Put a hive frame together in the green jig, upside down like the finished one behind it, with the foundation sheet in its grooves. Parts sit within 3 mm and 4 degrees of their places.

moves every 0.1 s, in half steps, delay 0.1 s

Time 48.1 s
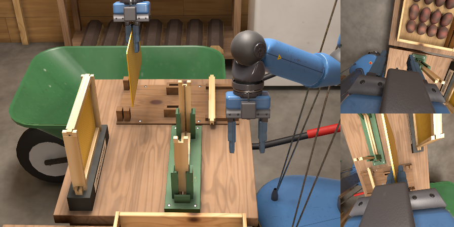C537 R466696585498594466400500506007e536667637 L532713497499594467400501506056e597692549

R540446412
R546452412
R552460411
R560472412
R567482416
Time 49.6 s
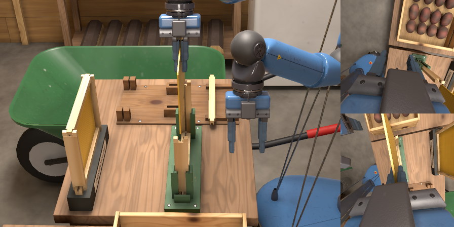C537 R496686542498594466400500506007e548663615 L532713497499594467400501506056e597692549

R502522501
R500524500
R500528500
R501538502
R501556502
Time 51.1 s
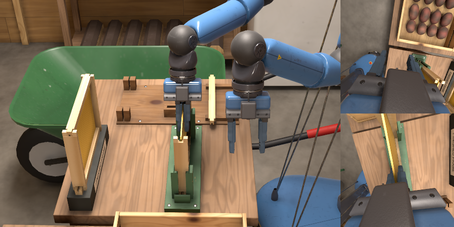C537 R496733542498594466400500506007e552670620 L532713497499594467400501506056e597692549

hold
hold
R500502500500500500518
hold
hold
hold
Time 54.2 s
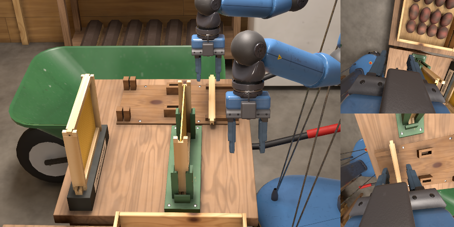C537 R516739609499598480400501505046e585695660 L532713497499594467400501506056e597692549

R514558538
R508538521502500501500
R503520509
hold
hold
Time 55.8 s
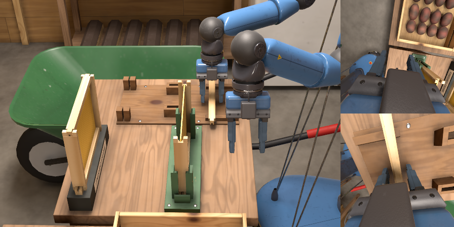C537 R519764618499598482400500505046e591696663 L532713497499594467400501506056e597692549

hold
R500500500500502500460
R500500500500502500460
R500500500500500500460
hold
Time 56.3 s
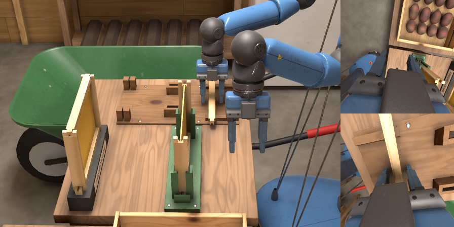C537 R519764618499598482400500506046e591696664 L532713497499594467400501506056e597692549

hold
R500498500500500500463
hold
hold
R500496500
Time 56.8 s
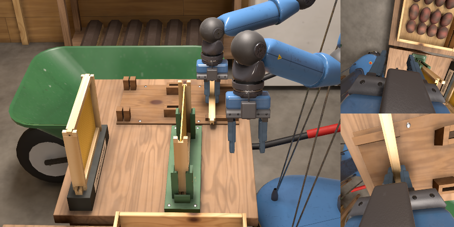C537 R519764618499598482400500506019e591696664 L532713497499594467400501506056e597692549

R500482500
R499462496
R500438479
R497420461
R496416444
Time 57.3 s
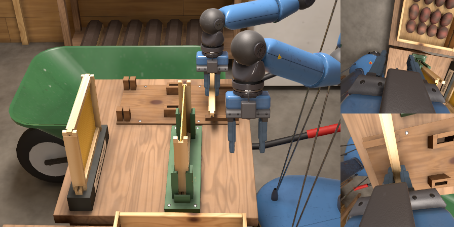C537 R519753615498598482400500506019e591696663 L532713497499594467400501506056e597692549

R496420432
R495420427
R495420427
R495422427
R493424427
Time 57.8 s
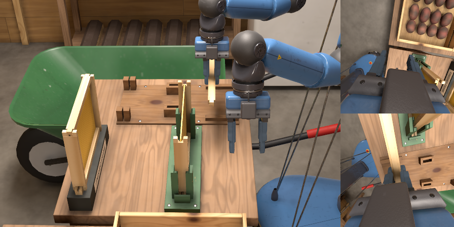C537 R518731596499598483400500506019e581694655 L532713497499594467400501506056e597692549

R489428421
R482436415
R471450410
R464464407
R455480407
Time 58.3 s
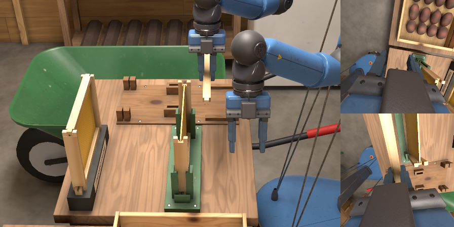C537 R512714573499598483400500506019e567686637 L532713497499594467400501506056e597692549

R449494407
R446502410
R448506417
R460512438
R474514461
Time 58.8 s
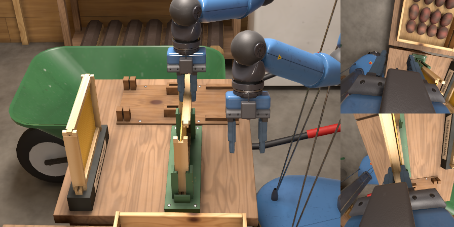C537 R499713548500599483400501506019e553669618 L532713497499594467400501506056e597692549

R488510484
R497502497
hold
hold
R499506502
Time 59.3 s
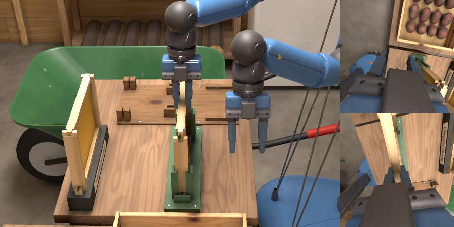C537 R496714545499598482400500506019e550664614 L532713497499594467400501506056e597692549

R498514499
R500518500
R499516502
R499516502
R500514500
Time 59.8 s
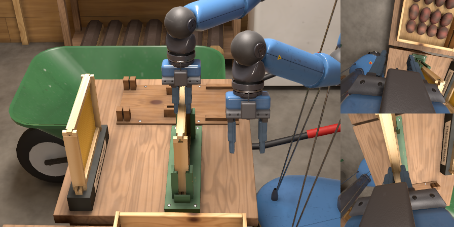C537 R496719545499598482400500506019e550664615 L532713497499594467400501506056e597692549

R502508501
hold
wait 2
R500504500500500500523
hold
hold
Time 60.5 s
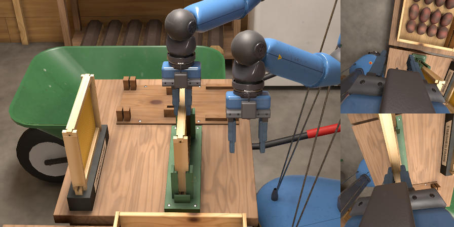C537 R496720544499598482400500506019e550664614 L532713497499594467400501506056e597692549

hold
hold
R500500500
hold
hold
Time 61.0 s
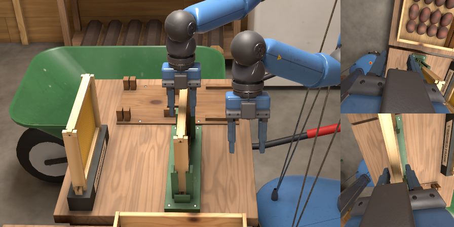C537 R496720544499598482400500506042e550664615 L532713497499594467400501506056e597692549

R502490501
R500472500
R486458504
R462450514
R439450521
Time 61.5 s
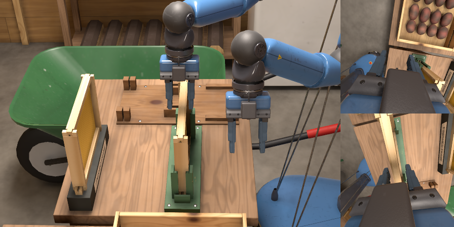C537 R492712546499598482400500506042e548662614 L532713497499594467400501506056e597692549

R418456527
R409460531
R409462531
R423468525
R447476517
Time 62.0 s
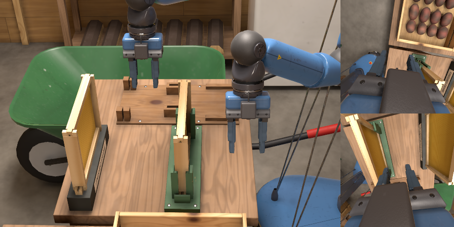C537 R471702553499598482400500506042e535648614 L532713497499594467400501506056e597692549

R472486510
R490492505
hold
R500500500
hold
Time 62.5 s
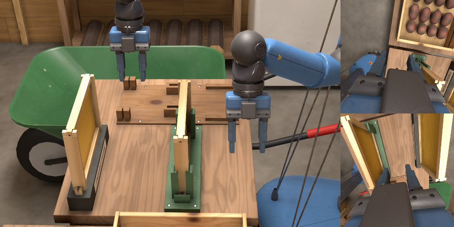C537 R465699555499598482400500506042e529639614 L532713497499594467400501506056e597692549

hold
hold
hold
hold
hold
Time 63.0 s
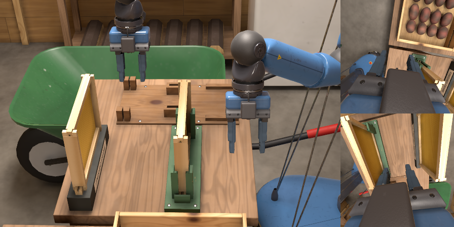C537 R465700555499598482400500506042e529638614 L532713497499594467400501506056e597692549

hold
hold
hold
hold
hold
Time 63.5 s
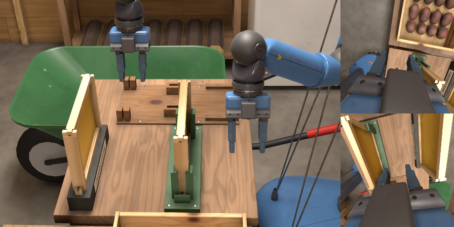C537 R465700555499598482400500506042e529639614 L532713497499594467400501506056e597692549

done
